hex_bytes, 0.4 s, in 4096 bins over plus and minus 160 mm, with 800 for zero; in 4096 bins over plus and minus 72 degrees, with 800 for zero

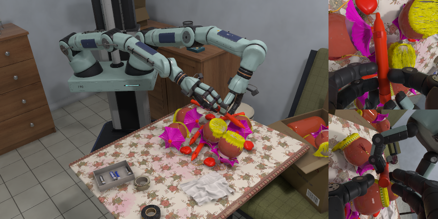R 163 681 1175, 70 46 -55, 8 -81 -57, 32, tips 0 -28 177, 15 27 178, -15 27 178. L 199 706 1143, -44 89 -14, -46 -36 -81, 14, tips 0 18 158, 15 -18 160, -15 -18 160. Camera 1562, -4 50 86, 100 8 0

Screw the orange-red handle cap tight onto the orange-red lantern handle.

7E58068018047FE344C9F800800800800800800800800800800800800800800800FF6800800800800800800800800800
